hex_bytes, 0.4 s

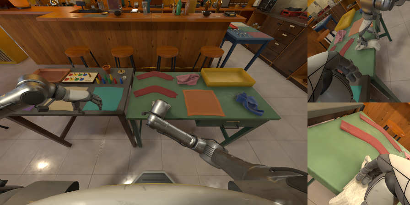R 13 615 398, 1 100 -6, -6 6 100, 69, tips 12 8 134, 25 94 136, 6 93 135, -12 94 131. L -341 457 329, 0 100 0, -87 0 -50, 69, tips 12 -8 134, 25 -94 135, 7 -93 135, -11 -94 131. Base. Head 0 50. Camera 1457, 0 77 64, 100 0 0

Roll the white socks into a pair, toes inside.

7CF7E789F80080080054C80080080080080080080080080080080080080080080080080080054E800800800800800800800800800800800800800800800800800
